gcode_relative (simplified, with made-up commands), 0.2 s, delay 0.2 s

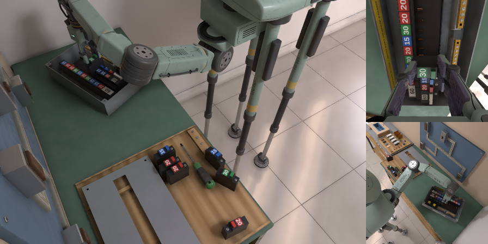R 609 -297 137, 0 0 -100, -94 -33 0, 39. Base. Camera 792 680 923, -32 -51 -80, -84 54 -1

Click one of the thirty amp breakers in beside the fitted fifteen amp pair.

G91 G1 X-0.3 Y-0.3 Z-14.3 A0.0 B0.0 C0.0 S30.2
